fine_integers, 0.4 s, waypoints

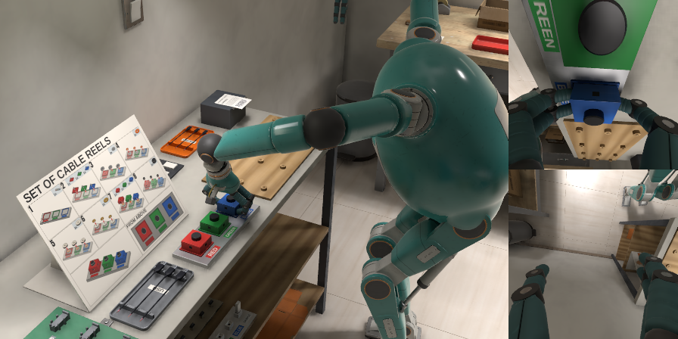R 334 -508 275, 0 0 -100, 0 100 0, 126, tips 0 -75 146, 12 74 147, -12 74 147. L 485 386 25, -9 -34 -94, 98 -22 -2, 51, tips 0 36 135, 12 -32 133, -12 -32 134. Base. Camera 58 1808 1058, 21 -82 -53, -97 -25 0
33435,-50843,27473,9,31410,-9,12610,0,-7488,14559,1151,7362,14674,-1151,7362,14674,48494,38640,2507,22635,18177,-4228,5090,0,3611,13489,1152,-3158,13306,-1152,-3220,13363,0,0,0

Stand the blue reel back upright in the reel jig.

33438,-50839,27475,13,31412,-12,12610,0,-7487,14559,1152,7361,14675,-1151,7361,14675,48476,38642,2463,22631,18180,-4241,5645,0,3911,13889,1152,-3458,13806,-1152,-3395,13759,-5,-14,-1
